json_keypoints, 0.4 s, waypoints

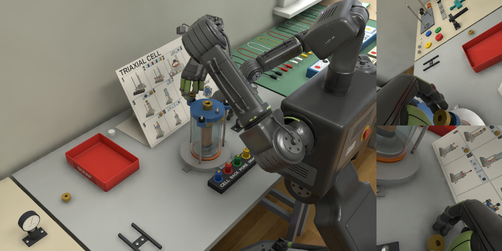R 462 -118 15, 0 0 -100, 64 77 0, 38, tips 15 20 125, 24 73 125, 6 73 125, -10 40 66, -21 39 59. L 448 78 228, -2 1 -100, 23 -97 -1, 24, tips 15 -25 124, 24 -63 125, 6 -66 125, -10 -41 66, -21 -39 60. Base. Camera -287 909 965, 53 -59 -62, -74 -67 1
{"right": {"points": [462.5, -118.0, 134.8, 443.5, -140.5, 14.9, 480.5, -95.7, 14.7], "thumb": [15.2, 20.3, 124.5], "index": [23.7, 73.4, 125.3], "middle": [5.8, 73.3, 125.2], "ring": [-10.0, 40.2, 66.0], "little": [-21.2, 39.2, 59.2]}, "left": {"points": [449.9, 77.6, 348.4, 453.0, 56.7, 228.2, 442.8, 99.7, 228.6], "thumb": [15.0, -25.4, 124.1], "index": [24.4, -63.3, 125.5], "middle": [5.8, -65.9, 125.3], "ring": [-9.9, -40.6, 65.9], "little": [-21.5, -39.1, 59.7]}, "base": [0.0, 0.0, 0.000]}

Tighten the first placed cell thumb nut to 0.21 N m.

{"right": {"points": [463.2, -118.2, 134.8, 444.2, -140.6, 14.9, 481.1, -95.8, 14.7], "thumb": [15.0, 20.0, 123.7], "index": [23.5, 73.0, 125.3], "middle": [5.9, 72.9, 125.4], "ring": [-10.1, 40.4, 65.4], "little": [-20.9, 39.3, 59.3]}, "left": {"points": [451.5, 75.0, 348.2, 440.9, 65.6, 228.4, 454.3, 86.6, 228.2], "thumb": [17.3, -51.5, 116.0], "index": [21.7, -51.5, 121.3], "middle": [5.8, -53.4, 120.2], "ring": [-9.9, -40.6, 62.9], "little": [-20.5, -39.1, 56.7]}, "base": [-0.6, -0.1, 0.000]}
